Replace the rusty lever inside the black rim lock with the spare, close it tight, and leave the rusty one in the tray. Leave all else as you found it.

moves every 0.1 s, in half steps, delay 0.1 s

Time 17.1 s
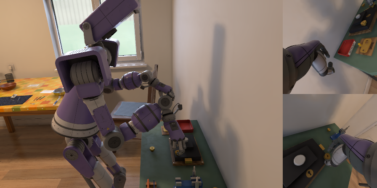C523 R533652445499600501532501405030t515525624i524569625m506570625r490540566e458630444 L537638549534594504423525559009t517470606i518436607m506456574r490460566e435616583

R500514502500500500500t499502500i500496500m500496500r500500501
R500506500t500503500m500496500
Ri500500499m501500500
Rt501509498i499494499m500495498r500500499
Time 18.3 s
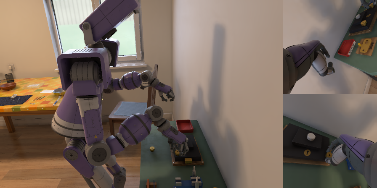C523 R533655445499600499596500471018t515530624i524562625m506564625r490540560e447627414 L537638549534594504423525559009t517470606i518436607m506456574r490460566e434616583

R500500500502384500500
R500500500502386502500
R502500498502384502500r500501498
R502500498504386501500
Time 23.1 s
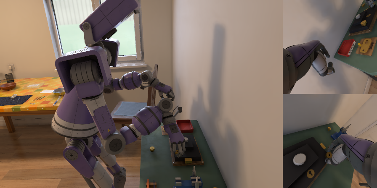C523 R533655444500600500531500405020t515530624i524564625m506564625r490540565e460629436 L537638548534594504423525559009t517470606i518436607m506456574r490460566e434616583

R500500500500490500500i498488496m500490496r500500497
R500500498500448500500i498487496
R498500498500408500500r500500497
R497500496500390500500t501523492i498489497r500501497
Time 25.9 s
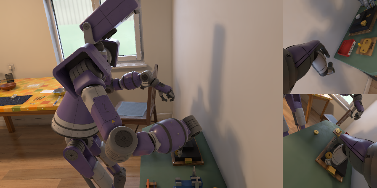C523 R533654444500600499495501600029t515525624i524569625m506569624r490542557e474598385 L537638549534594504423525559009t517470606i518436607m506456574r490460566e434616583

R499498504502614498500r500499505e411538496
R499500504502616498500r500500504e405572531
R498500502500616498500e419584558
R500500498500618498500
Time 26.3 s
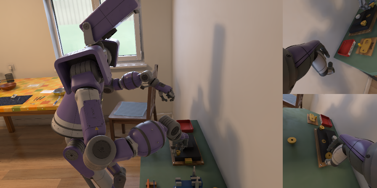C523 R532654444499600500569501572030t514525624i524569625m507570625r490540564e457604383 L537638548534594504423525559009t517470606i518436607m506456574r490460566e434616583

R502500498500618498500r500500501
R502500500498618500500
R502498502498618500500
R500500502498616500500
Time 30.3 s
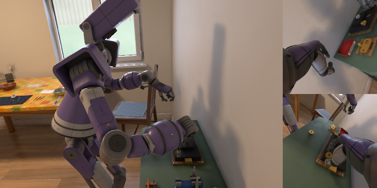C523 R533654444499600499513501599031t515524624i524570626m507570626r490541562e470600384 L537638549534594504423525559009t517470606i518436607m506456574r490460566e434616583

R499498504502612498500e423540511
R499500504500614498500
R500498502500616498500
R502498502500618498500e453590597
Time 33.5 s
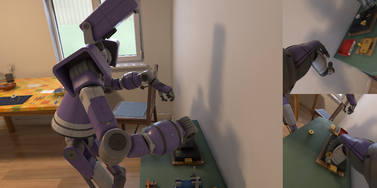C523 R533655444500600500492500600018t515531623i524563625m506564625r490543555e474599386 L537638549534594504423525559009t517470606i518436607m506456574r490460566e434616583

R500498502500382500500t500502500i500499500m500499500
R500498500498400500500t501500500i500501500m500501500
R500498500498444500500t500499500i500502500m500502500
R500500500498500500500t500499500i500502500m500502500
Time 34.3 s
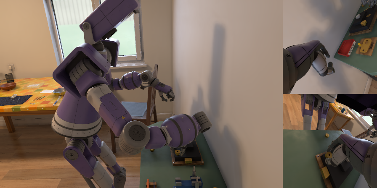C523 R533654444499600500447500585026t515527624i524567625m506568625r490543555e485599394 L537638549534594504423525559009t517470606i518436607m506456574r490460566e434616583

R500498500500614498500r500499505
R500498500500616498500t500499500i500501500r500499505
R498498502502616498500t500499500r500499505e414516478
R499498504502618498500r500499505e409552513
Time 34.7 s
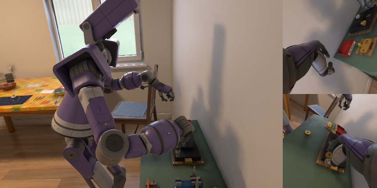C523 R533654444499600498526502597030t515525624i524569625m506569625r490542560e468598382 L537638549534594504423525559009t517470606i518436607m506456574r490460566e434616583

R499498504502616498500r500499504e419570542
R500498502502616498500r500499503
R502498500500616498500
R502498500498616498500
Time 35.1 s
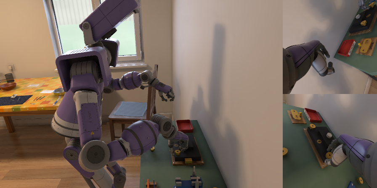C523 R532654444499600500589501545030t515525624i524570625m506570625r490541565e452611389 L537638549534594504423525559009t517470606i518436607m506456574r490460566e434616583

R502498500498620498500
R502498500498618498500
R500500502498618498500e521546636
R500500502498616498500t500503500i500495500m500495500e541528623
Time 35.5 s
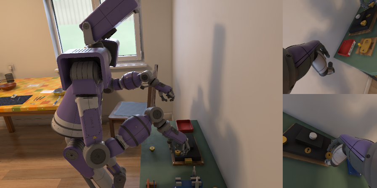C523 R532654444499600501593501464030t515524624i524570625m506570625r490540566e448626414 L537638549534594504423525559009t517470606i518436607m506456574r490460566e434616583

R500500500498616498500t500504500
R500500502498602500500i500495500m500495500
R500498502498558500500t500503500i500497500m500497500
R500498500t500503501i500499500m500499500
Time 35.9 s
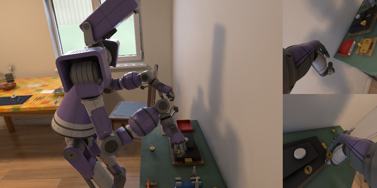C523 R533654445500600501539501408023t515528624i524565626m506565626r490540566e457630439 L537638549534594504423525559009t517470606i518436607m506456574r490460566e434616583

Rt501507499i499495499m500495498r500500499
Rt502519493i498489496m499489495r500500497
R500500500500484500500t502523491i498487496m499487495e493500479
R500500500500440500500t501518493i498490496m499490496r500500497
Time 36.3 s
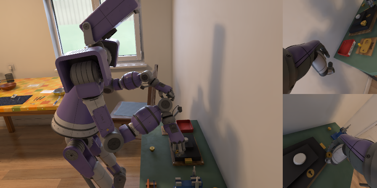C523 R532654445500600500532500405019t515530624i524564625m506564625r490540565e458630441 L537638548534594504423525559009t517470606i518436607m506456574r490460566e434616583

R500498498500402500500t501518494i498488497m500489496r500500497
R500498498500388500500i498489497m500490496e454486375
R500498498502384500500t501518495m500491497r500500497
R500500500502386500500t500516495i499491497m500492497e477452360
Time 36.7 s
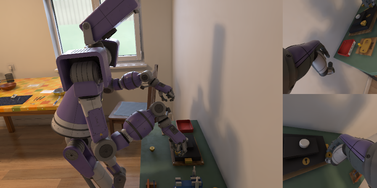C523 R532654444499600499585500448018t516530624i524563625m506562625r490540561e449627416 L536638548534594504423525559009t517470606i518436607m506456574r490460566e434616583

R498500500502384500500t500514496m500493498r500501497
R498500500502382500500t500512496i499493498m500494498
R498500500502386500500t500511497i499494498m500494498r500501498
R498500498502386502500t500510497m500495498r500501498
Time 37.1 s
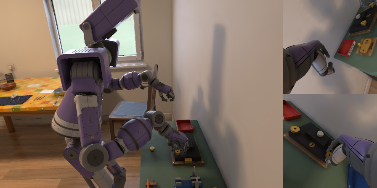C523 R532654444500600499598501519018t515530624i524563625m506563625r490541558e450616395 L537638548534594504423525559009t517470606i518436607m506456574r490460566e434616583

R500500498502386502500
R501500496502388502500m500494498r499501499e565448473
R502500498502390502500t501511497
R502500498502388502500t501513496i498492498m500493497
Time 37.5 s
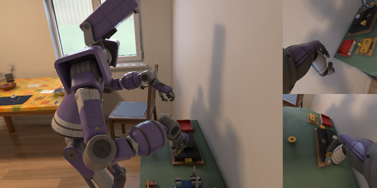C523 R532654444500600499553501585018t515530624i524563625m506564625r490542556e461601381 L537638549534594504423525559009t517470606i518436607m506456574r490460566e434616583

R502500500502386502500t501514496m500492497
R502500500502382500500
R502498500500384500500t501509498i499494499m500495499
R502498500500384500500t500502500i500499500m500499500
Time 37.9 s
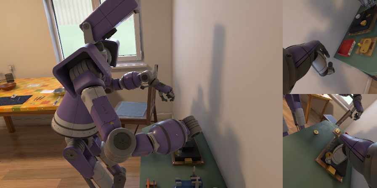C523 R533654444500600500474500597018t515530624i524563625m506563625r489543556e478600389 L537638549534594504423525559009t517470606i518436607m506456574r490460566e434616583

R502498500500400500500t500499500i500501500m500501500
R502498500498440500500i500502500m500502500
R500500500498494500500t499498499i500502499m500503499
R498500500500554500500t499498500i500502500m500503500
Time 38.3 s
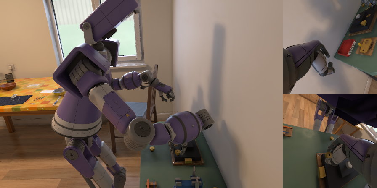C523 R533654444500600500419499559022t515529624i524565626m506565626r489543556e492598400 L537638549534594504423525559009t517470606i518436607m506456574r490460566e434616583

R498500498500596500500t499496500i500503500m500504500
R500498498500612500500i500503500
R500498498500618500500t500498500r500498504
R498498500500616500500r501497506
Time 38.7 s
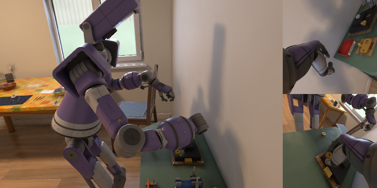C523 R533654444499600500463500593029t514525624i524568626m506569626r489543556e481600391 L537638548534594504423525559009t517470606i518436607m506456574r490460566e434616583

R498498500500618498500i500501500r501498508
R498498502502614498500
R498498502502610498500m501500500r500500504e425524494
R498500502502610498500t500499501
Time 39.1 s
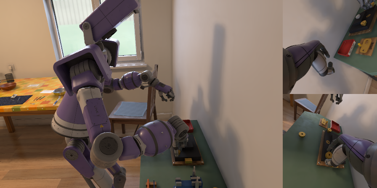C523 R532654444499600499543501590030t515525624i524570625m506569626r490540564e463600382 L537638549534594504423525559009t517470606i518436607m506456574r490460566e434616583

R500500502500610498500e438568551
R502498502500612498500r500500501
R502498502500614498500
R500498500500618498500
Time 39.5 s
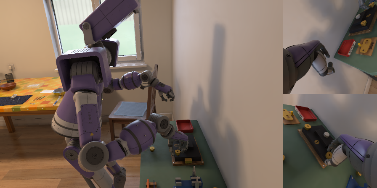C523 R532654444499600500595501532031t514524625i524570625m507569626r490540566e451613391 L537638549534594504423525559009t517470606i518436607m506456574r490460566e434616583

R500498500498618498500
R500500500498620500500
R500502502498618500500t501505500i500497500m500497500e540534630
R501502504498616500500t501507500i500495500m500494500
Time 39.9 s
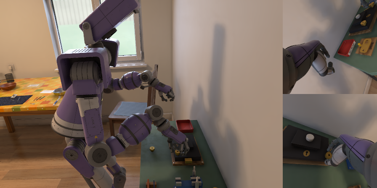C523 R532654444500600501587501450031t514524625i524570625m507569626r490540566e449628418 L537638549534594504423525559009t517470606i518436607m506456574r490460566e434616583

R502500502496608501500i500495500e557504605
R500498502498570502500t500502500i500499500m500499500
R500498502498528500500t501508497i499497499m499497498r500500499
Rt501515495i499494498m499494497r500500497
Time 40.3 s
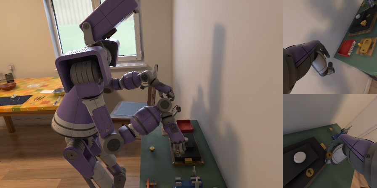C523 R533654445500600501533501406022t515529625i524565626m507565626r490540566e459630438 L537638549534594504423525559009t517470606i518436607m506456574r490460566e434616583

hold
R500500500500494500500t501515495i499494498m500493497r500500497
R500500498500454500500t502518494i499491498m500491497r500500497
R500498498500412500500t502516495i499493498m500493497
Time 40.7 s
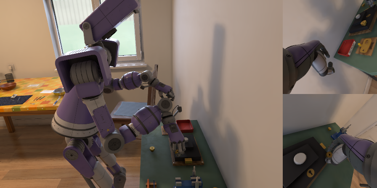C523 R533654445500600500533500406018t515531624i524564625m506564625r490540563e459630439 L537638549534594504423525559009t517470606i518436607m506456574r490460566e434616583

R500498498500390500500t502517494i499492497m500492497r500500497e455488379
R500500498500386500500t501520493i498491497r500501497
R500500498502384500500t501521492m500491496
R500498498502384500500t501522492i498490497r500501498e489436360
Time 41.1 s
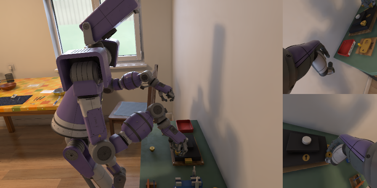C523 R532654444500600499587500451018t516531624i524564625m506563624r490540559e450627417 L536638548534594504423525559009t517470606i518436607m506456574r490460566e434616583

R500498500502382500500r500501498
R502498500502386500500i499489497m500490496
R500500500502386502500t500522492r500501499
R500498500502388502500
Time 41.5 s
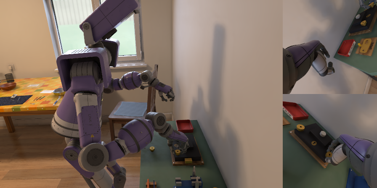C523 R532654444500600499595501532018t516532624i523564625m506564624r490542557e451612390 L537638548534594504423525559009t517470606i518436607m506456574r490460566e434616583

R500498500504392501500t501520493i499491497m500491497r500501499e570420454
R502500498502392500500t502518494i499492498m500492497e578438479
R502500498502390500500t502517494i499493498
R502498500502388500500t501516495m500493497
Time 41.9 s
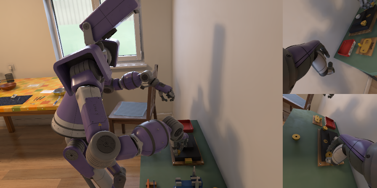C523 R532654444500600499542501591018t515531624i524564625m506564625r490543556e465596379 L537638548534594504423525559009t517470606i518436607m506456574r490460566e434616583

R500498502502386502500
R500500502500382502500
R500500502500384500500
R500498502500382500500t501514496i498494498m500494498
